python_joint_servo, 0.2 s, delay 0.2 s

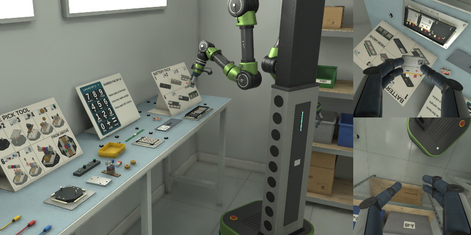R joints 92 -34 97 -42 -38 -111, 29 -384 814, 0 0 -100, 67 74 0, 43, tips 0 -30 145, 12 29 147, -12 29 147. L joints 6 -16 134 -20 -108 -51, 429 265 1104, 61 -11 -79, -54 67 -51, 34, tips 0 26 145, 12 -25 147, -12 -26 146. Torso joints 816. Base. Camera -1430 1659 1632, 78 -54 -31, -57 -82 0
right.servo_j([1.599, -0.599, 1.700, -0.738, -0.670, -1.942])
right.gripper.move(0.043)
right.move_thumb(0.000, -0.030, 0.145)
right.move_index(0.012, 0.029, 0.147)
right.move_middle(-0.012, 0.029, 0.147)
left.servo_j([0.098, -0.279, 2.340, -0.355, -1.882, -0.883])
left.gripper.move(0.034)
left.move_thumb(0.000, 0.026, 0.145)
left.move_index(0.012, -0.025, 0.147)
left.move_middle(-0.012, -0.026, 0.146)
torso.move(0.816)
base.move(0.000, 0.000, 0.000)

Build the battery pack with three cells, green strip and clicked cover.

right.servo_j([1.595, -0.605, 1.705, -0.744, -0.668, -1.934])
right.move_index(0.012, 0.029, 0.146)
right.move_middle(-0.012, 0.029, 0.146)
left.servo_j([0.110, -0.277, 2.337, -0.350, -1.878, -0.892])
left.gripper.move(0.019)
left.move_thumb(0.000, 0.015, 0.142)
left.move_index(0.012, -0.016, 0.144)
left.move_middle(-0.012, -0.019, 0.145)
base.move(-0.005, -0.031, 0.013)
